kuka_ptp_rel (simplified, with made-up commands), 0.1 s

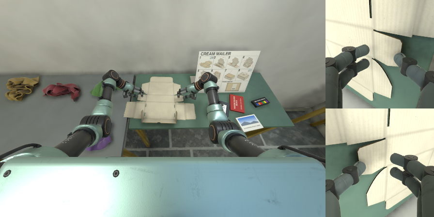R joints 31 4 63 36 -88 -91, 605 -141 52, 11 54 -83, -3 84 54, 36, tips 0 -30 146, 12 23 146, -12 23 146. L joints 36 7 54 40 -88 -98, 616 177 50, 7 -55 -83, 8 83 -55, 36, tips 0 30 146, 12 -23 147, -12 -23 146. Torso joints 766. Base. Head 0 60. Camera 122 0 711, 50 0 -87, 0 -100 0

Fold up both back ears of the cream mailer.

R: PTP_REL {A1 0.20, A2 -0.85, A3 1.25, A4 -0.78, A5 -1.00, A6 1.14}
R: GRIP(27.3)
R: SET_thumb({thumb_x 0.0, thumb_y 1.5, thumb_z 0.0})
L: PTP_REL {A1 -0.18, A2 -0.70, A3 1.96, A4 -0.57, A5 -1.15, A6 1.45}
L: GRIP(19.9)
L: SET_thumb({thumb_x 0.0, thumb_y -1.2, thumb_z -0.6})
